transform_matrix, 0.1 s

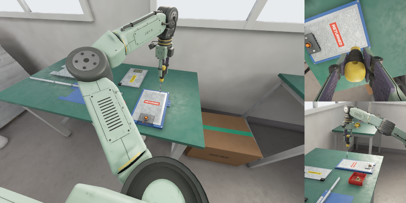R 762 84 217, 0 1 -100, 95 -31 0, 31. Base. Head 13 47. Camera 234 18 530, 67 16 -73, 23 -97 0
matrix: 0.315 0.949 0.005 0.762 0.949 -0.315 0.006 0.084 0.008 0.002 -1.000 0.217; gripper: 0.031
base: 0.000 0.000 0.000
head: 0.231 0.818

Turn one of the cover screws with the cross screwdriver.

matrix: -0.172 0.985 -0.006 0.737 0.985 0.172 0.002 0.086 0.003 -0.006 -1.000 0.217; gripper: 0.022
